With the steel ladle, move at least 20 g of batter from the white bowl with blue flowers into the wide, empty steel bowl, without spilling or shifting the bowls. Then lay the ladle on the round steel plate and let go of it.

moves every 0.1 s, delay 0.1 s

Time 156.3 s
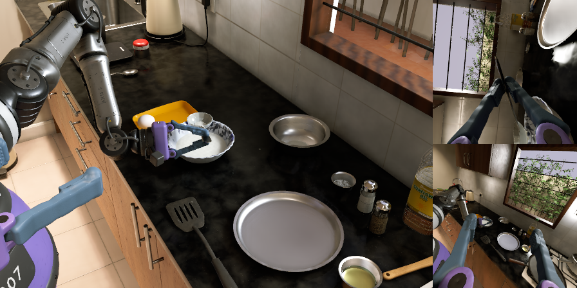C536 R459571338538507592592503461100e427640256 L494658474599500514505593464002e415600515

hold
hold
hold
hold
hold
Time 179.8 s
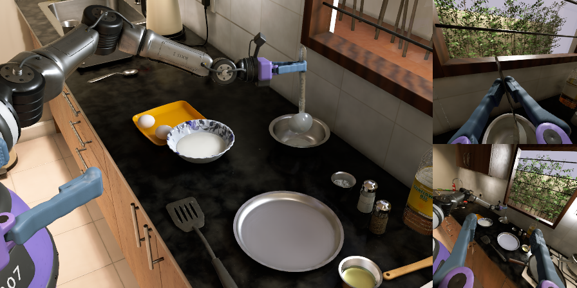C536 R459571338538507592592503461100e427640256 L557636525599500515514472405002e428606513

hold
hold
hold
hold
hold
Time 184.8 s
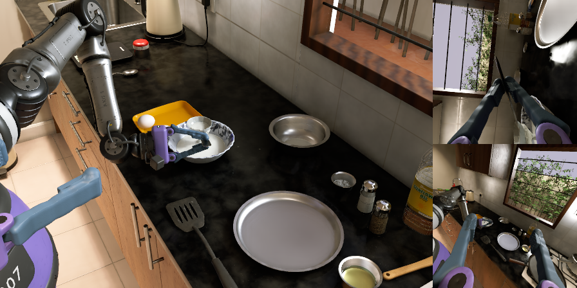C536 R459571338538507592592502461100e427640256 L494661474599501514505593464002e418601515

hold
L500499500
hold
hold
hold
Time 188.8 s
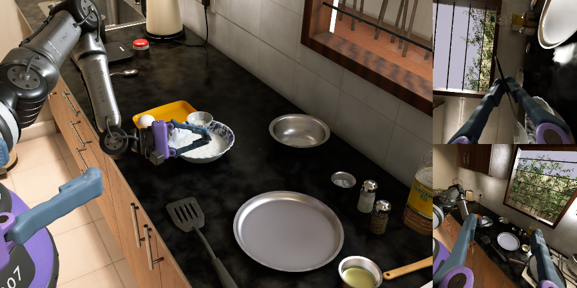C536 R459571338538507592592503461100e427640256 L494657474599500514505593464002e414599515

hold
hold
hold
hold
hold
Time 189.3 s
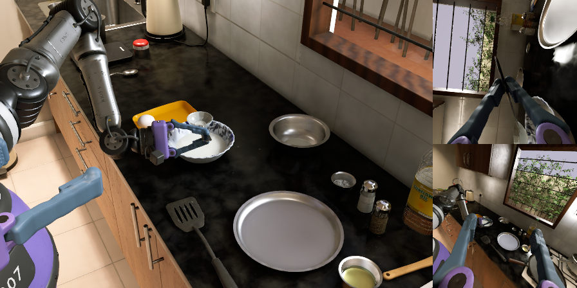C536 R459571338538507592592503461100e427640256 L494657474599500514505593464002e414599515

hold
hold
hold
hold
hold
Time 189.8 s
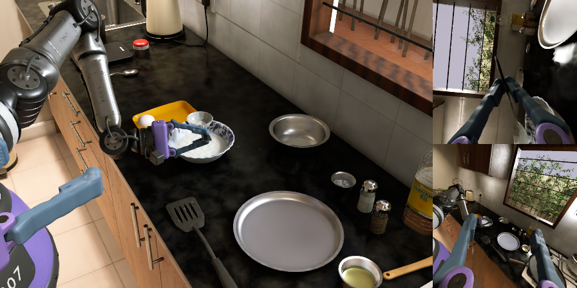C536 R459571338538507592592503461100e427640256 L494657474599500514505593464002e414599515

hold
hold
hold
hold
hold
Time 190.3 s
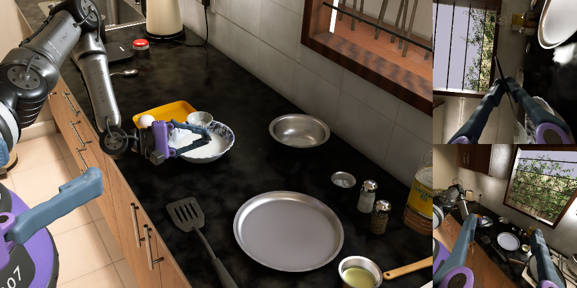C536 R459571338538507592592503461100e427640256 L494657474599500514505593464002e414599515

hold
hold
hold
hold
hold
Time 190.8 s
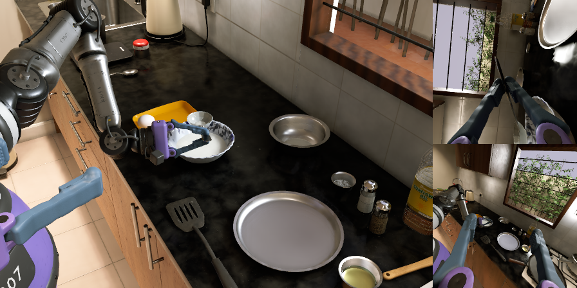C536 R459571338538507592592503461100e427640256 L494657474599500514505593464002e414599515

hold
hold
hold
hold
hold
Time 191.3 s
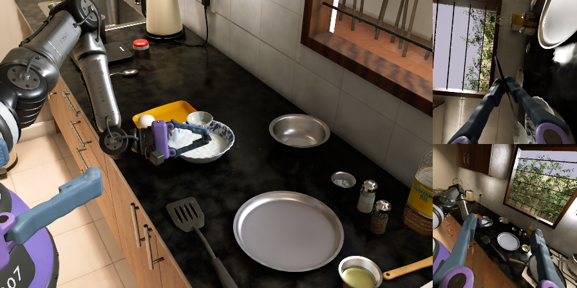C536 R459571338538507592592503461100e427640256 L494657474599500514505593464002e414599515

hold
hold
hold
hold
hold
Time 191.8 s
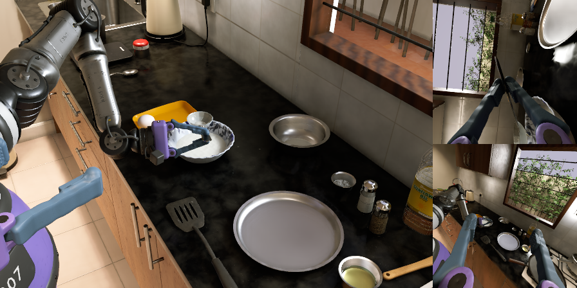C536 R459571338538507592592503461100e427640256 L494657474599500514505593464002e414599515

hold
hold
hold
hold
hold
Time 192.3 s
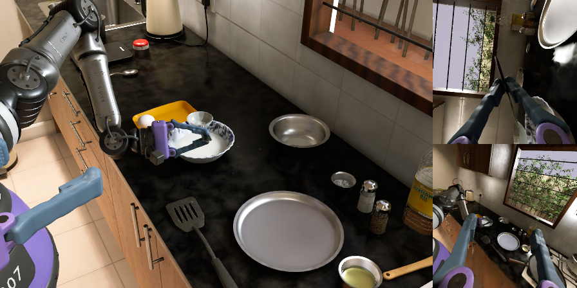C536 R459571338538507592592503461100e427640256 L494657474599500514505593464002e414599515

hold
hold
hold
hold
hold
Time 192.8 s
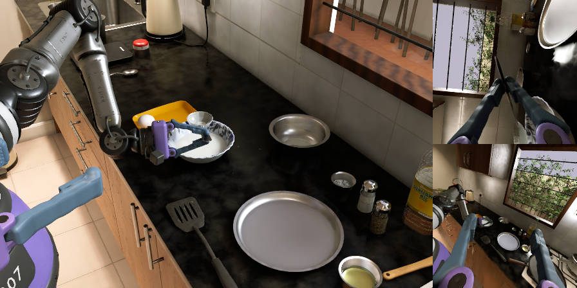C536 R459571338538507592592503461100e427640256 L494657474599500514505593464002e414599515

hold
hold
hold
hold
hold
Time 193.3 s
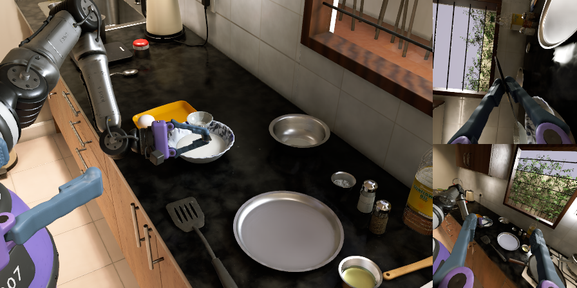C536 R459571338538507592592503461100e427640256 L494657474599500514505593464002e414599515

L500502500498500500500
L500505501496500499500
L500510502492500499500
L500515503489500499500
L499521503491500499500
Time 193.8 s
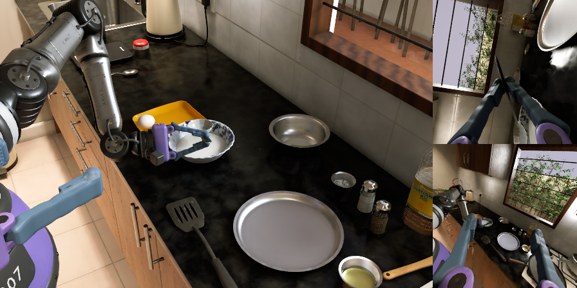C536 R459571338538507592592503461100e427640256 L494660474599500514506589455002e416601515

L499525502495500499500
L500525500503499500500
L501522498509499502500
L500516498509500502500
L500510499506500501500
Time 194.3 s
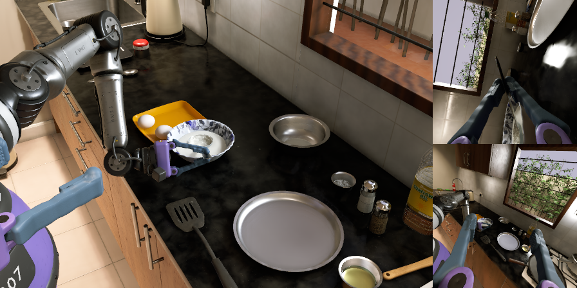C536 R459571338538507592592503461100e427640256 L494673474599500515506590457002e426609514

hold
L500497499501500500500
L500476499503500500500
L500456499504500501500
L499460499503500500500
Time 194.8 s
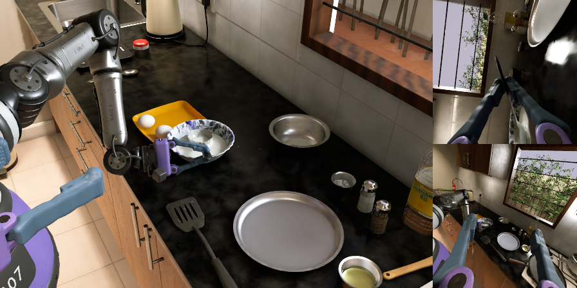C536 R459571339538507592592503461100e427640256 L494668474599500515506592462002e426608514

L499474499
L501488500
hold
hold
hold
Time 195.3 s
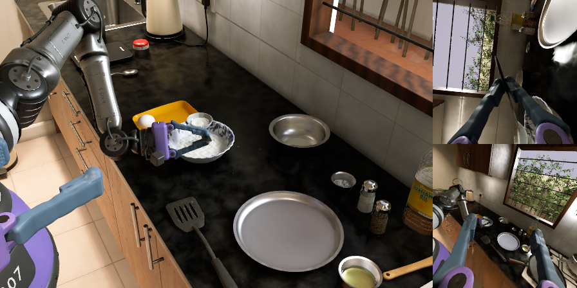C536 R459571339538507592592503461100e427640256 L494658474599500515506593464002e416600515

hold
hold
L500498500
L500497500
hold
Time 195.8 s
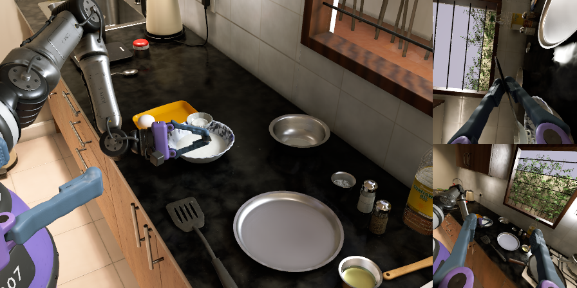C536 R459571339538507592592503461100e427640256 L494658474599500515506593464002e415600515

hold
hold
hold
hold
hold
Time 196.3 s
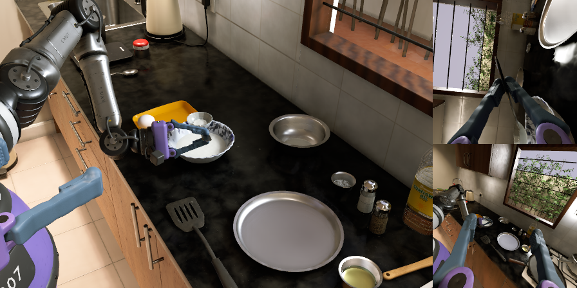C536 R459571338538507592592503461100e427640256 L494657474599500515506593464002e415599515

hold
hold
hold
hold
hold
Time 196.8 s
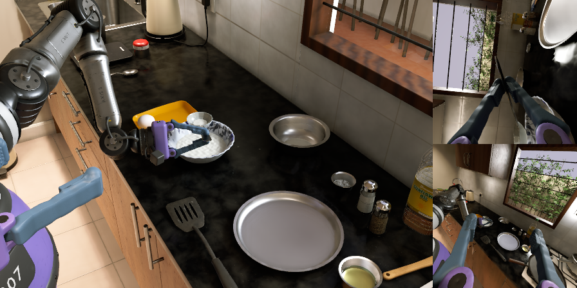C536 R459571338538507592592503461100e427640256 L494657474599500515506593464002e415599515

hold
hold
hold
hold
hold
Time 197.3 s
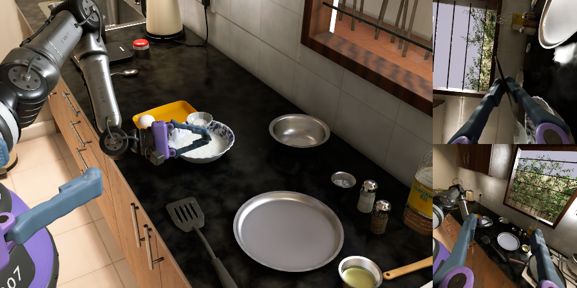C536 R459571338538507592592503461100e427640256 L494657474599500515506593464002e415599515

hold
hold
hold
hold
hold
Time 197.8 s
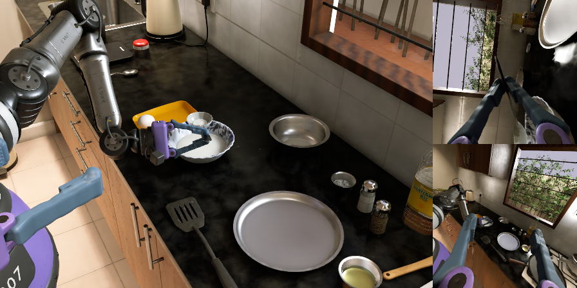C536 R459571338538507592592503461100e427640256 L494657474599500515506593464002e415599515

hold
hold
hold
L508499500
L518499500
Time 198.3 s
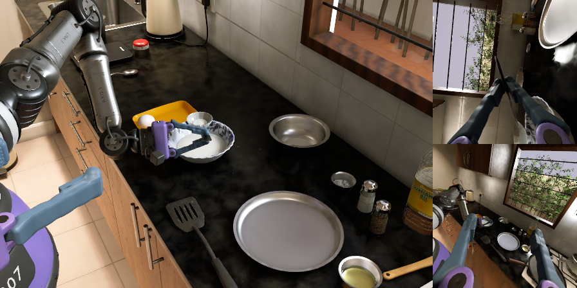C536 R459571338538507592592503461100e427640256 L495657474599500515506593464002e415599515

L532500501
L543501502
L550500503
L553500503
L553499502
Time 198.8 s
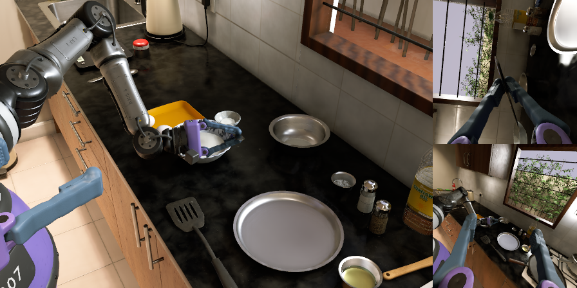C536 R459571338538507592592503461100e427640256 L516657475599499515506593464002e422604515

L553499502501500501500
L554500502
L554500502
L554498503499500500500e530510487
L552495504496500500500e529505486
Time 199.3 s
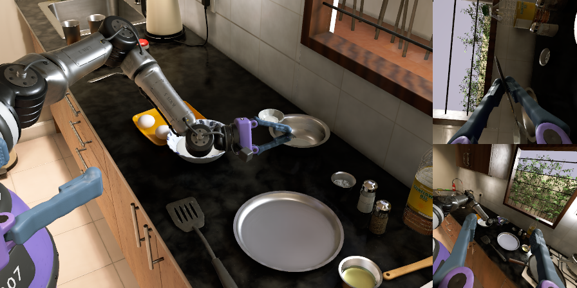C536 R459571338538507592592503461100e427640256 L546657477599499515506593464002e437612510

L542488507490500499500
L528484510485500499500
L514481512483500498500
L505481513482500497500
L501482515482500497500
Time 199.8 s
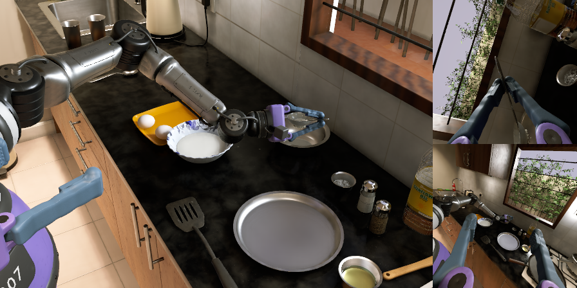C536 R459571338538507592592503461100e427640256 L563649482599500515509581442002e445613506

L499482516482500498500
L498484517482500498500
L497485518483500497500
L497487520483500497500
L497488521482500497500
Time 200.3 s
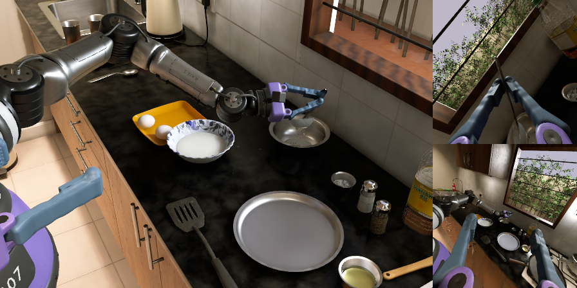C536 R459571338538507592592503461100e427640256 L562640491599500514512556418002e439610509

L497489522482500498500
L497490523482500498500
L497492524482500497500
L496494525482500497500
L496496525482500498500
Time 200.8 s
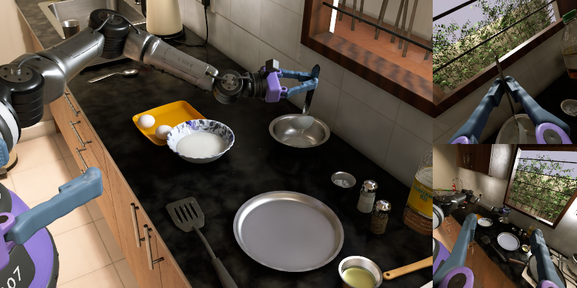C536 R459571338538507592592503461100e427640256 L560635504599500514514523404002e433608512

L497498525482500498500
L497499526482499497500
L496501526482499498500
L496503525483500498500
L497504523485500498500
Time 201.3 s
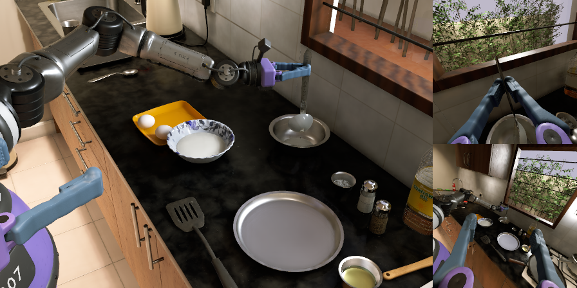C536 R459571338538507592592503461100e427640256 L558635518599500515515488402002e429607513

L498504517488500498500
L498503512492500499500
L499501506496500500500
L500500502498499500500
hold
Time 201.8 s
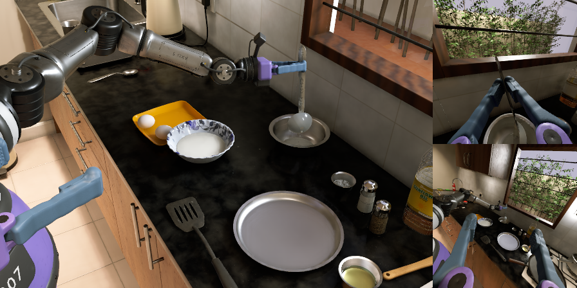C536 R459571338538507592592503461100e427640256 L557636525599500514514472405002e428607513

hold
hold
hold
hold
hold
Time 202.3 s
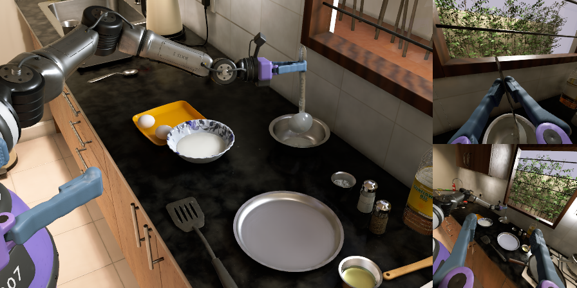C536 R459571338538507592592503461100e427640256 L557636525599500515514472405002e428607513

hold
hold
hold
hold
hold
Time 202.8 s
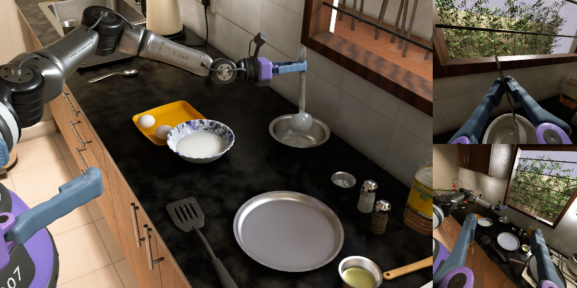C536 R459571338538507592592503461100e427640256 L557636525599500515514472405002e428607513

hold
hold
hold
hold
hold
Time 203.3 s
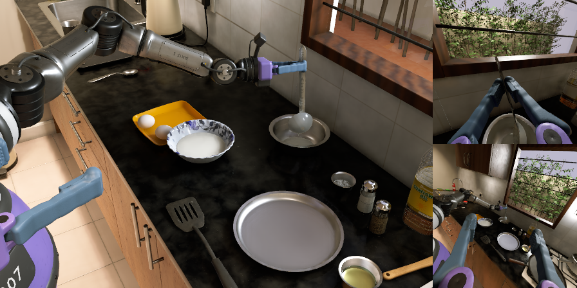C536 R459571338538507592592503461100e427640256 L557636525599500515514472405002e428607513

hold
hold
hold
hold
hold
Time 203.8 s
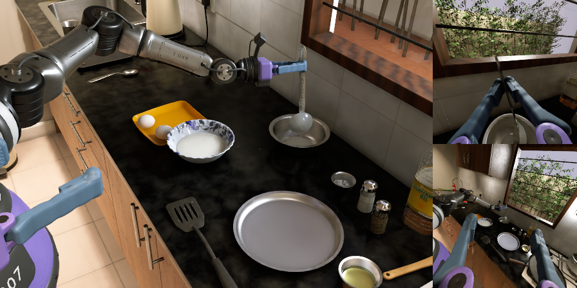C536 R459571338538507592592503461100e427640256 L557636525599500515514472405002e428607513

hold
hold
hold
hold
L500499497502501500500
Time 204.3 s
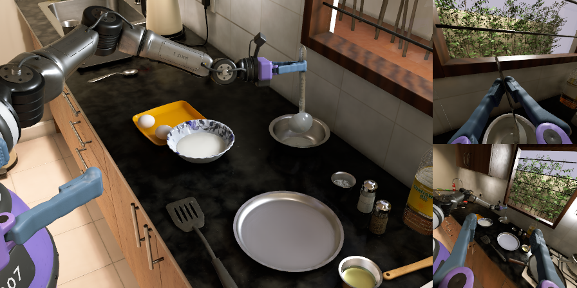C536 R459571338538507592592503461100e427640256 L557636525599500515514472405002e428607513

L501498493505501500500
L502497488508500501500
L502496482511500502500
L502496477514500502500
L503497475517500502500
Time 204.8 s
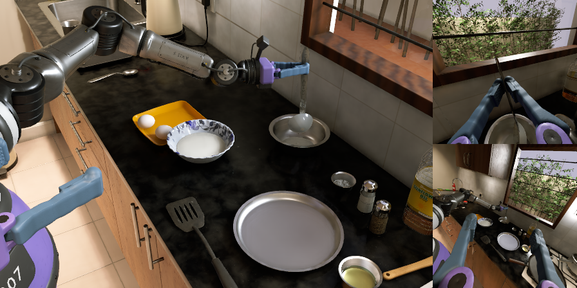C536 R459571338538507592592503461100e427640256 L558635519599500514514487402002e428607513

L504498474518500502500
L504500474518500502500
L504502474518500502500
L503504474518500502500
L503505475518501503500
